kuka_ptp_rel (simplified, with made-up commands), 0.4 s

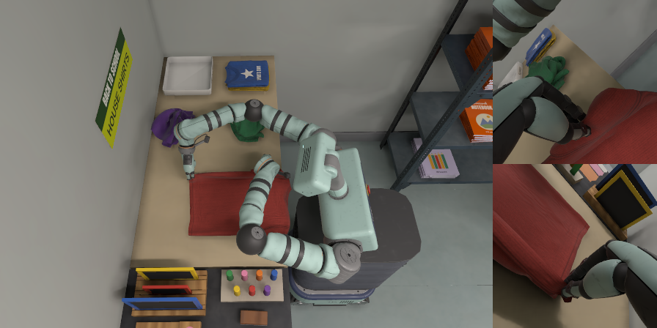R joints 101 59 -67 66 149 -90 -34, 658 -176 856, 0 0 -100, 5 100 0, 0, tips 11 35 106, 15 44 105, 3 44 107. L joints 133 27 -84 109 105 -48 41, 355 -186 877, 0 -1 -100, -3 100 -1, 1, tips 12 -29 105, 18 -43 106, 4 -43 105. Torso joints 88. Base. Camera 424 539 2129, 1 -52 -86, -100 0 -1

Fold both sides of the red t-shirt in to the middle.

R: PTP_REL {A1 -0.76, A2 -1.78, A3 -0.13, A4 0.12, A5 -1.76, A6 2.02, A7 0.08}
L: PTP_REL {A1 -1.73, A2 4.72, A3 -2.17, A4 6.33, A5 -4.29, A6 2.28, A7 1.56}
L: GRIP(0.0)
L: SET_middle({middle_x -0.4, middle_y 0.9, middle_z -0.3})
SET_torso({t1 2.0})
